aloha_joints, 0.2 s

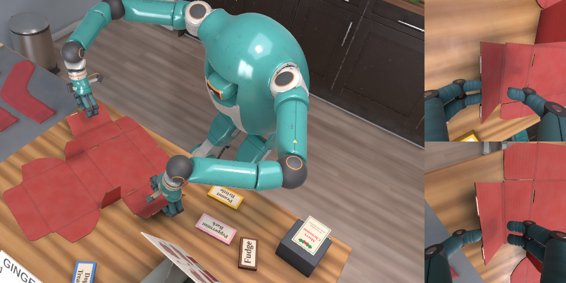R joints 90 72 -63 90 100 -77 -53, 557 -242 54, 1 26 -96, -1 96 26, 38, tips 0 -29 128, 12 26 130, -12 26 130. L joints 87 70 -58 92 -82 79 -49, 551 224 55, 0 -28 -96, 1 -96 28, 38, tips 0 27 129, 12 -28 129, -12 -28 129. Torso joints 392. Base. Camera 1001 817 1128, -50 -48 -72, -77 63 12
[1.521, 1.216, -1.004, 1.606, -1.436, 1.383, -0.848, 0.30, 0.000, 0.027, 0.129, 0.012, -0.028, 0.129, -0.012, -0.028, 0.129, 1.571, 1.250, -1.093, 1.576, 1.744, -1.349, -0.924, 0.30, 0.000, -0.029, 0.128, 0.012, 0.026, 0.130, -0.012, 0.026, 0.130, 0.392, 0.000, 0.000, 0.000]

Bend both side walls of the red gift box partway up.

[1.526, 1.196, -1.001, 1.603, -1.421, 1.379, -0.843, 0.21, 0.000, 0.027, 0.129, 0.012, -0.016, 0.127, -0.012, -0.016, 0.127, 1.575, 1.233, -1.086, 1.577, 1.761, -1.346, -0.917, 0.19, 0.000, -0.015, 0.124, 0.012, 0.026, 0.130, -0.012, 0.026, 0.130, 0.391, 0.000, 0.000, 0.000]
